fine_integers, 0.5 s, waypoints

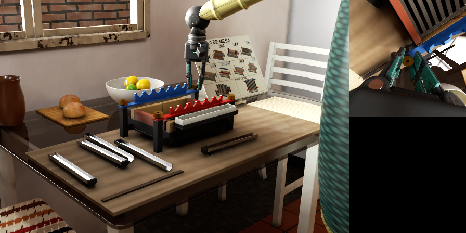R 857 -449 166, 1 0 -100, 84 54 1, 24. Base. Camera -75 756 515, 62 -73 -30, -76 -65 2
85688,-44889,16593,14982,27529,101,2369,0,0,0

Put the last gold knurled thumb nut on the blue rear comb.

85682,-44909,16608,27075,15883,182,0,-28,9,1
